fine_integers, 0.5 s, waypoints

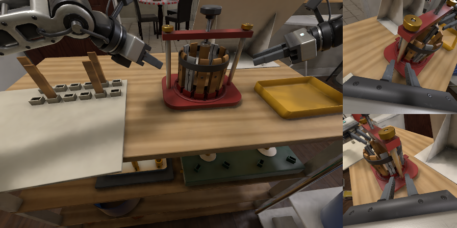R 587 -218 129, 24 81 -53, 96 -28 0, 27. L 519 96 136, 56 -52 -64, -68 -74 0, 28. Base. Head 5 44. Camera 122 8 318, 71 7 -70, 10 -100 0
58730,-21810,12891,-18682,-13956,-10348,2713,51949,9602,13556,24208,-9448,11311,2792,0,0,0,957,7705

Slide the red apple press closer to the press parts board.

58727,-21806,10161,-18692,-13978,-10339,2713,51942,9613,10890,24208,-9445,11310,2792,-2,-6,-1,978,7697
